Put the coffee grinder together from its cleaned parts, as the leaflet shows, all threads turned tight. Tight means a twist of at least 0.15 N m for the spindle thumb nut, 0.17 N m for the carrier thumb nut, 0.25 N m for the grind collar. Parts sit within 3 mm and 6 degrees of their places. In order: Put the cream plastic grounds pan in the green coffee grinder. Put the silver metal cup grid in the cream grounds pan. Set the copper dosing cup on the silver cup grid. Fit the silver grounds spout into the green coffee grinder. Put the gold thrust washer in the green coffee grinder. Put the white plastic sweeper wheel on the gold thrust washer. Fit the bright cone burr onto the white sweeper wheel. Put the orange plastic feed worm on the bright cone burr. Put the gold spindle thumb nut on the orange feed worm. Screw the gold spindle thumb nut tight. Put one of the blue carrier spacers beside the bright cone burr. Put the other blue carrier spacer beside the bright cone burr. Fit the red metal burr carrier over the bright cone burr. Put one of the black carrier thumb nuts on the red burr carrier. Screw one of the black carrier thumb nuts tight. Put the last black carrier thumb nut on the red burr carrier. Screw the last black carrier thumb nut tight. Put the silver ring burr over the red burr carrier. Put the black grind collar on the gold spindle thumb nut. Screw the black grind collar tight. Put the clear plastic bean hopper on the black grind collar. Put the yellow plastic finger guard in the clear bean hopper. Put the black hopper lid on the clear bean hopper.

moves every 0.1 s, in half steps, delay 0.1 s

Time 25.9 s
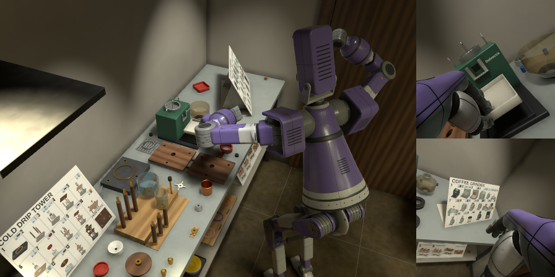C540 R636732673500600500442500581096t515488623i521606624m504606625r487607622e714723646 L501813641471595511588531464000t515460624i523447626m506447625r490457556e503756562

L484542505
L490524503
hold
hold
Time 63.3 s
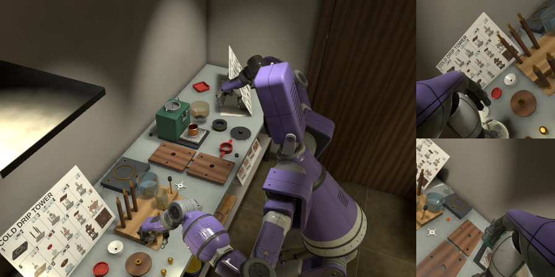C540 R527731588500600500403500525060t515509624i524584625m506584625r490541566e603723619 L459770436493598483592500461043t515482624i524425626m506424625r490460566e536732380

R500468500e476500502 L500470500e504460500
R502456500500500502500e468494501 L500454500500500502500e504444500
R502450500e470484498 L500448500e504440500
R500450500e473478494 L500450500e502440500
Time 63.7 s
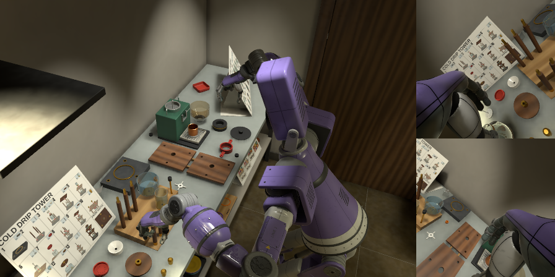C540 R528722588499600500403499525060t515509624i524584625m506584625r490541566e597721619 L459761436492598483592501461043t515482624i524425626m506424625r490460566e536722380

R498460500e479476494 L500460500e500442500
R498478500500500498500e488484495 L498478500500500498500e500450500
R496498500e490502497 Le496472502
R498504500500500498500 L502506500
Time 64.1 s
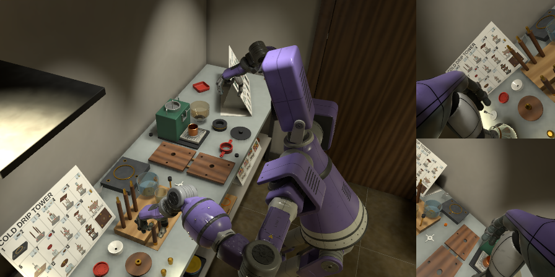C540 R527717588500600500403500525060t515509624i524584625m506584625r490541566e594718618 L459756437493598482592500461043t515482624i524425626m506424625r490460566e536712380

R500500500 L500500500
hold
hold
hold
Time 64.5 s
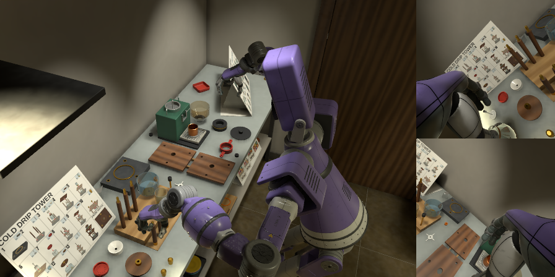C540 R527717588500600500403500525060t515509624i524584625m506584625r490541566e594719618 L459756437493598483592500461043t515482624i524425626m506424625r490460566e536712380

B501502496
B501506490
B500510484
B500513478
B500516472
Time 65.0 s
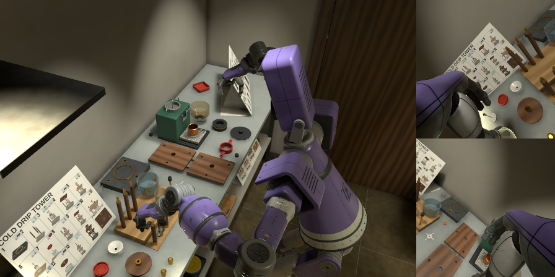C540 R529717588500600500404500528060t515509624i524584625m506584625r490541566e598719615 L456756439492598483591500458043t515482624i524425626m506424625r490460566e530712380

L500500500 B501519467
B501522463
B501525458
B501527453
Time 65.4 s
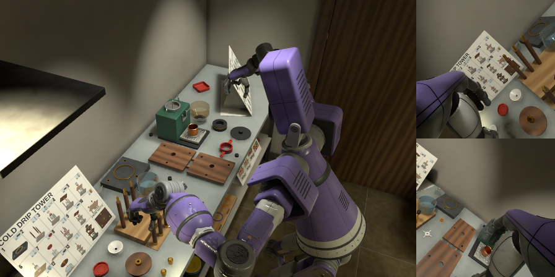C540 R536717587500600500407500538060t515509624i524584625m506584625r490541566e608719606 L448756447490598484586500449043t515482624i524425626m506424625r490460566e514712380

B502530448
B502532444
B502534442
B502536438
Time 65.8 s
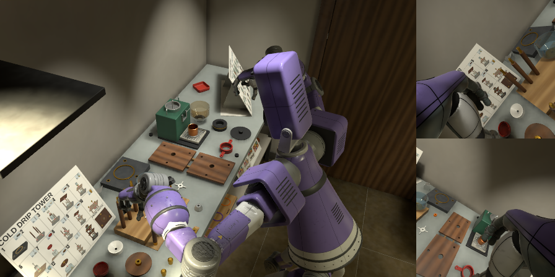C540 R546717584500600500415500552060t515509624i524584625m506584625r490541566e620719591 L436756460488598485576500436043t515482624i524425626m506424625r490460566e490712384

B503537436
B503537436
B503538435
B502539433
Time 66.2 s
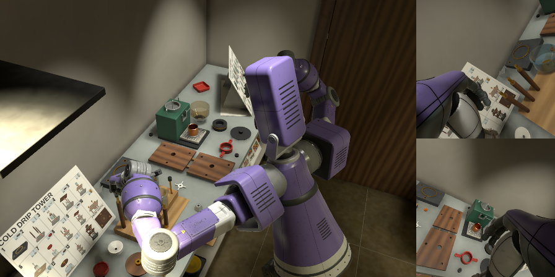C540 R557717579500600500427500568060t515509624i524584625m506584625r490541566e631719570 L425756478485598488562500422043t515482624i524425626m506424625r490460566e463712393

B502538433
B503538435
B503538435
B502537437
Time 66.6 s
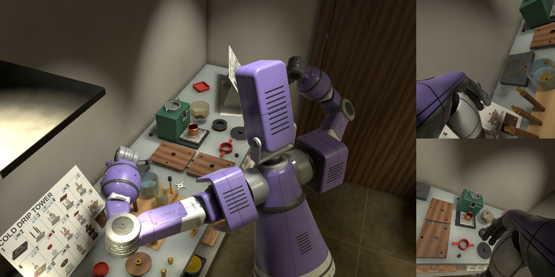C540 R568717570500600500442500581060t515509624i524584625m506584625r490541566e639719547 L418756498483598491545500411043t515482624i524425626m506424625r490460566e438712408

B502534440
B502533442
B502532445
B502530448
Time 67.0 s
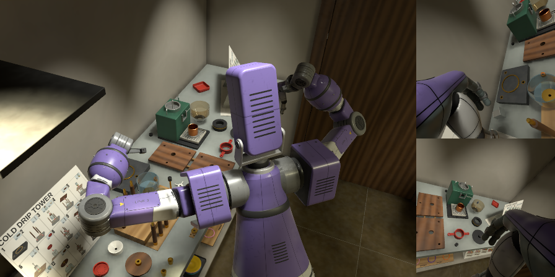C540 R576717561500600500458500591060t515509624i524584625m506584625r490541566e641719527 L416756518482598495528500404043t515482624i524425626m506424625r490460566e419712425

B501527454
B501525458
B501522462
B501519467
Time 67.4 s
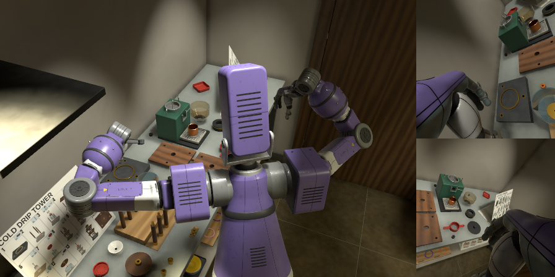C540 R581717553500600500472500596060t515509624i524584625m506584625r490541566e640719511 L416756534481598497513500401043t515482624i524425626m506424625r490460566e407712439

B501516473
B500512479
B500508485
B500505491
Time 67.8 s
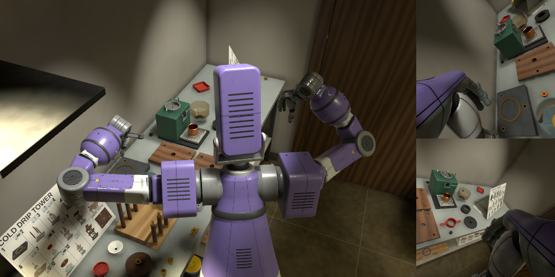C540 R582717550500600500478500598060t515509624i524584625m506584625r490541566e639719503 L416756541481598499507500400043t515482624i524425626m506424625r490460566e401712448

hold
hold
hold
L498502500
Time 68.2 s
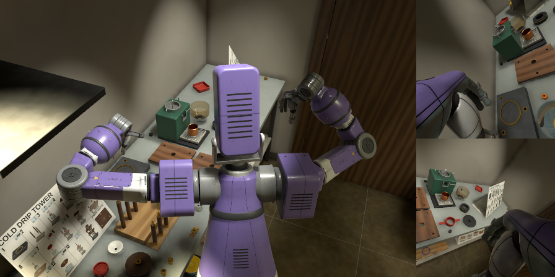C540 R583717549500600500479500598060t515509624i524584625m506584625r490541566e639719503 L417756542481598499506500400043t515482624i524425626m506424625r490460566e401712448

L478516500500500502500
L456534500499500506500
L436552501499500508500
L424562500501498510500
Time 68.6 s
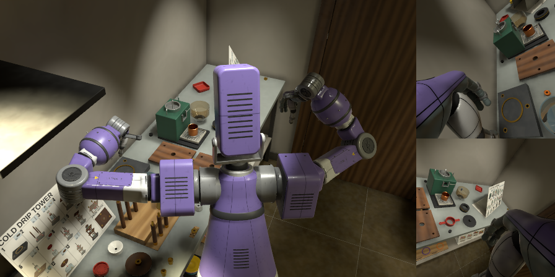C540 R583717549500600500479500598060t515509624i524584625m506584625r490541566e639719503 L410761542478598498506500400043t515482624i524425626m506424625r490460566e401710447

L418566499501498512500
L416568499499500512500
L416568501499500512500
L418568501501498512500
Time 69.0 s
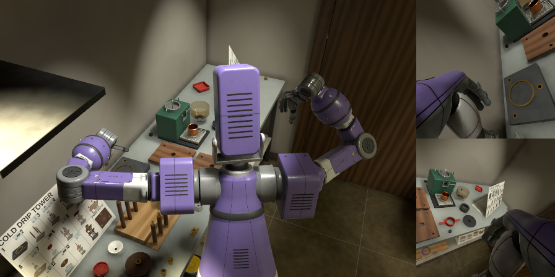C540 R583717549500600500479500598060t515509624i524584625m506584625r490541566e639719503 L392776542471596498507500400043t515482624i524425626m506424625r490460566e401711447

L422574500501498510500
L432580500499500510500
L458588501
L480590502
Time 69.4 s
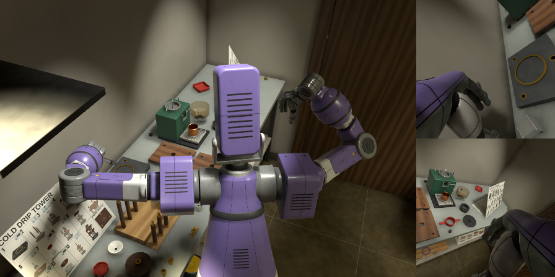C540 R583717549500600500479500598060t515509624i524584625m506584625r490541566e639719503 L376792542464593497507499400043t515482624i524425626m506424625r490460566e400719452

L494574500
L500552500
L502528500
hold
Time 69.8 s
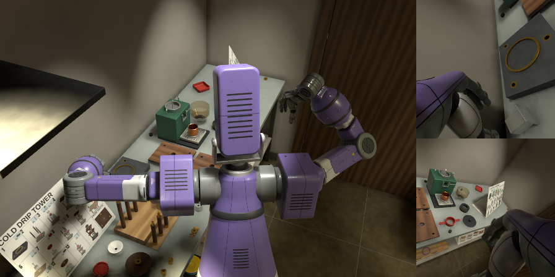C540 R583717549500600500479500598060t515509624i524584625m506584625r490541566e639719503 L374807542464593497507499400043t515482624i524425626m506424625r490460566e400725455

hold
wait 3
L498498500
hold
hold
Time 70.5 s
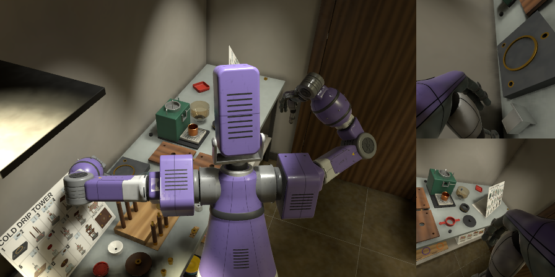C540 R583717549500600500479500598060t515509624i524584625m506584625r490541566e639719503 L374807543463593497507500400043t515482624i524425626m506424625r490460566e400725455

hold
R501518512500490498500t500505500i500495500m500495500e507504489 L504476500
R500536524502480496500e514508479 L512448499
R501548532503474494500t500505500i500495500m500495500e514514479 L534432499502502496500
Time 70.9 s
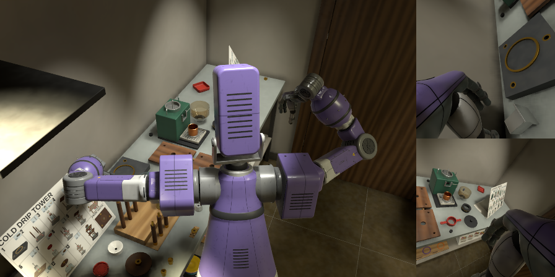C540 R583722552502600501470500595052t515513624i524580625m506580625r490541566e641719501 L376799543464593497507500400043t515482624i524425626m506424625r490460566e400721454

R501552534503470494500t500504500i500495500m500495500 L558428499501504492500
R501558538503468494500t500504500 L570422498499504490500
R501558538503468494500t500504500 L574424498499504490500
R501556536505470494500i499498500 L574428500499504490500
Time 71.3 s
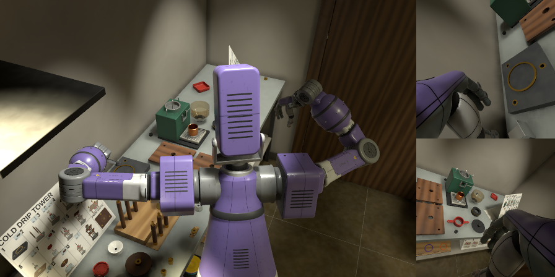C540 R583733560507600503450500587044t516516624i524576625m506576625r490541566e642725498 L390785542469595499504500400043t515482624i524425626m506424625r490460566e401713449

R501556536505468494500t500507499i499496499m500496499r500500498 L574426500499504490500
R501556538505468494500t500501500i500499500m500499500r500499500 L574426498499504490500e503486488
R501558538505468494500i500501500 L574424498501504488500e501496488
R501554536508470495500m500502501e492528505 L572428500499504488500e498502496
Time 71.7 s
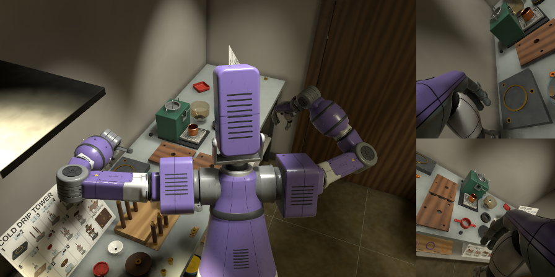C540 R584745568510599509431501572040t515520624i524574625m506574625r490540565e641730498 L406769542476597500501500400043t515482624i524425626m506424625r490460566e401709445

R501552534508470495500e491528507 L574424500499504488500
R500546528506476496500m500501500 L574430498499504490500
R500530520504482498500 L572426500499504490500
R499518510 L574426500499506490500
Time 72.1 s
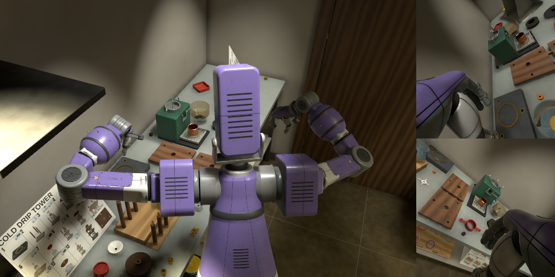C540 R584755574511598515419500558042t515518624i523575625m506575625r490540566e639734500 L422753542483599500498500400043t515482624i524425626m506424625r490460566e401712448

R500506504502498500500 L574424500499506490500
L574426498499504490500
R500500500 L574428500499504488500
L572426500499504490500e519540609
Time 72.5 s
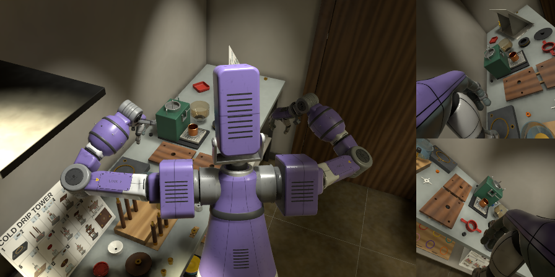C540 R584756575511598516418500557042t515518624i523575625m506576625r490540566e639735500 L439736541491600501495501400043t515482624i524425626m506424625r490460566e401722463

L572426500497504490500e528522614
L570430500497504490500e530494600
L564438501499504492500e524466568
L550450500500504494500e515460541
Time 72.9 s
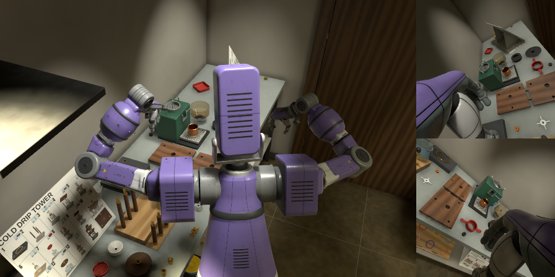C540 R584756575511598516418500557042t515518624i523575625m506576625r490540566e639735500 L455720541498600501491500400043t515482624i524425626m506424625r490460566e406721483

L536464499500502494500e515470531
L518482501e507484513
Le502494502
hold
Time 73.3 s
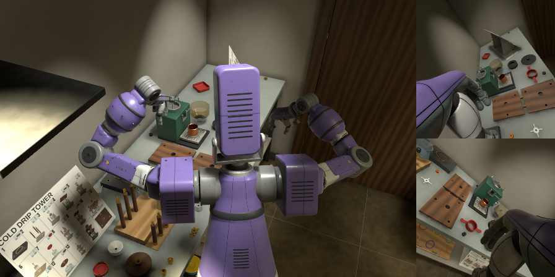C540 R584756575511598516418500557042t515518624i523575625m506576625r490540566e639735500 L459716541500600500491500400043t515482624i524425626m506424625r490460566e408717487

L500500500
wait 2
R502498500
R502498498
hold
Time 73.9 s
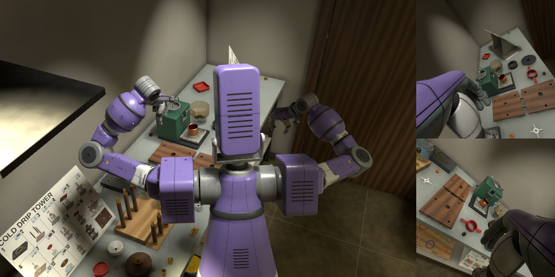C540 R584756575511598516418500557042t515518624i523575625m506576625r490540566e639735499 L459716541500600500491500400043t515482624i524425626m506424625r490460566e408717487

hold
hold
B500500502
B501499507
B501498514
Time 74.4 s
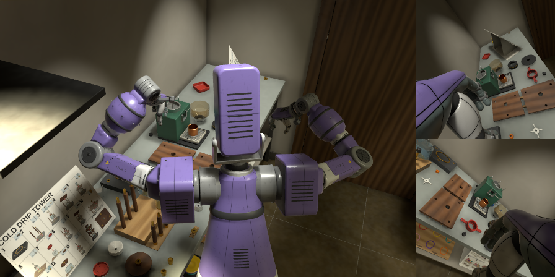C540 R583755575511598516418500557042t515518624i523575625m506576625r490540566e639735500 L458716540500600500492500400043t515482624i524425626m506424625r490460566e408717486

B502498521
B503497528
B504496536
B504496543
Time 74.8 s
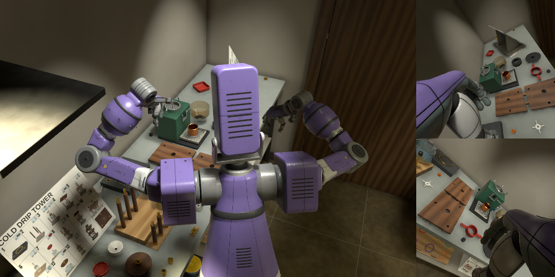C540 R575755580509598517414500551042t515518624i523575625m506576625r490540566e635735511 L453716537500600500498500400043t515482624i524425626m506424625r490460566e406717477

B505495549
B506494554
B506494560
B507494564
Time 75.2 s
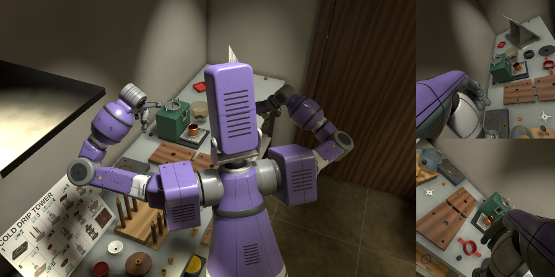C540 R555755588507598518407500537042t515518624i523575625m506576625r490540566e624735530 L441716526500600501514501401043t515482624i524425626m506424625r490460566e404717460

B507493570
B508492573
B508492577
B508492578
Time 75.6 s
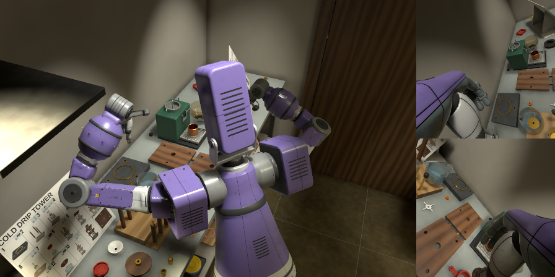C540 R525755594503598519401500516042t515518624i523575625m506576625r490540566e605735553 L427716509500600501535501406043t515482624i524425626m506424625r490460566e405717435

B508492580
B509492583
B509492585
B509492584
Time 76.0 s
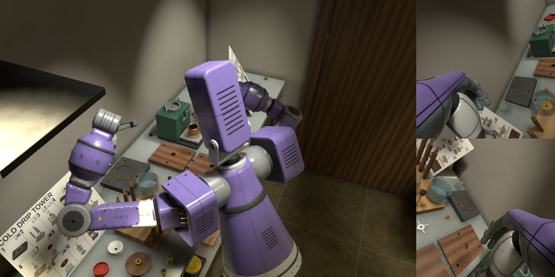C540 R486756592498598519401500488042t515518624i523575625m506576625r490540566e578735572 L415716483500600500559501420043t515482624i524425626m506424625r490460566e413717409

B509492583
B509492581
B508492581
B508492576
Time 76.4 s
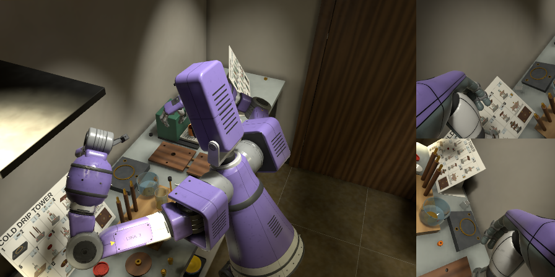C540 R457756583494598518406500467042t515518624i523575625m506576625r490540566e547735585 L411716461500600500576501435043t515482624i524425626m506424625r490460566e428717386

B508492575
B507493571
B507493566
B507494562
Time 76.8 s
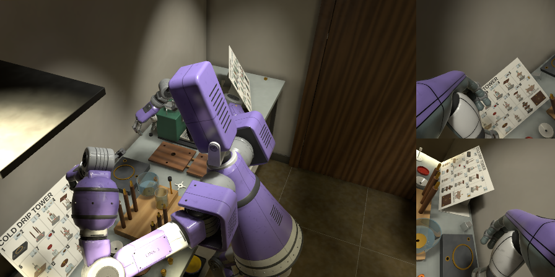C540 R430756567490598516415500447042t515518624i523575625m506576625r490540566e518735589 L412716439500600500588501453043t515482624i524425626m506424625r490460566e445717370

B506494556
B505495549
B504495545
B503496538
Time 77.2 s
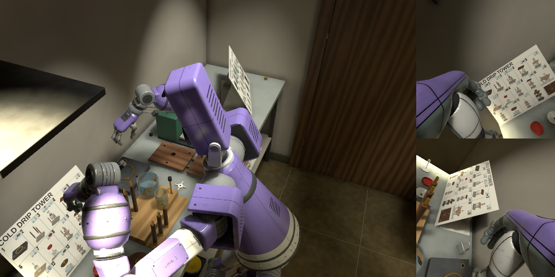C540 R411756551487598514426500433042t515518624i523575625m506576625r490540566e497735588 L417716421500600500595501469043t515482624i524425626m506424625r490460566e459717360

B503497531
B503498523
B502498516
B501499509
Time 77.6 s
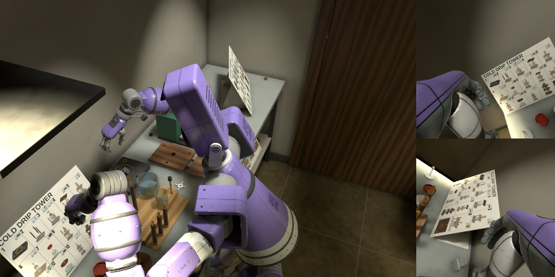C540 R404756543486598513432500427042t515518624i523575625m506576625r490540566e486735587 L420716414500600500597500477043t515482624i524425626m506424625r490460566e466717356

hold
hold
hold
hold
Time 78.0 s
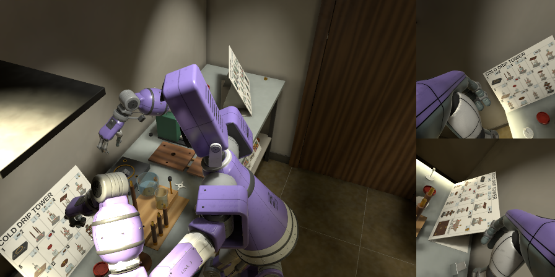C540 R404755542486598513432500427042t515518624i523575625m506576625r490540566e486735587 L420716413500600500597500477043t515482624i524425626m506424625r490460566e467717356

R486520501502488502500
R470540500504476504500
R460556499504470506500
R458560499505468508500
